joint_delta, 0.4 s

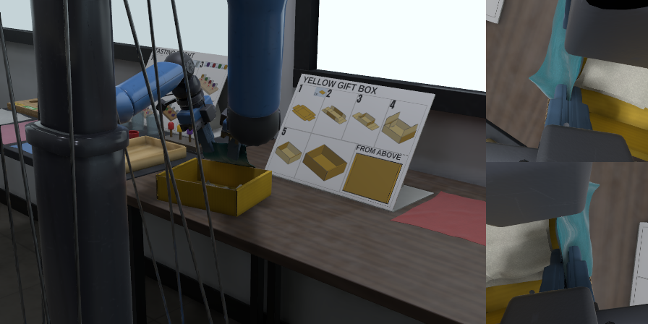R joints -45 11 88 7 -73 -63, 438 172 111, 24 39 -89, 91 22 35, 6. L joints 11 -14 119 9 -84 -88, 421 246 116, 37 -8 -93, -91 -21 -34, 3. Torso joints 757. Base. Camera -687 -894 553, 70 65 -29, 68 -73 1

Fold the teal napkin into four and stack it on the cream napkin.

R470445521495521530498 L495428504501555497501 B500500500
